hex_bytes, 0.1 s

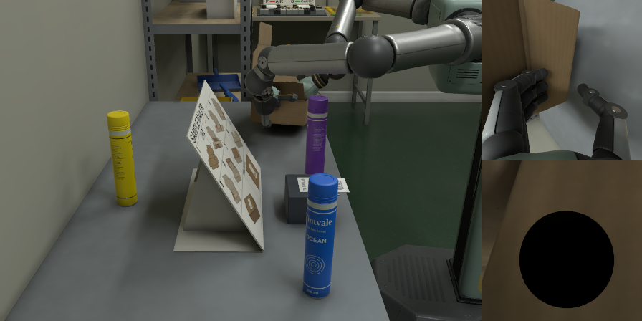R 153 581 1827, -77 61 20, -22 4 -97, 0, tips 0 -11 145, 23 9 147, 0 4 146, -23 -2 144. L 88 521 1550, 17 63 75, -14 77 -62, 48, tips 0 35 145, 23 -30 146, 0 -30 146, -23 -30 146. Base. Camera 624, 0 40 91, 100 1 0

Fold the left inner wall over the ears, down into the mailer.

800800800800800800FFB8008008008008008008008008008008008007FF83D7CC80080080093F8008008008007E8802800800800800800800800800800
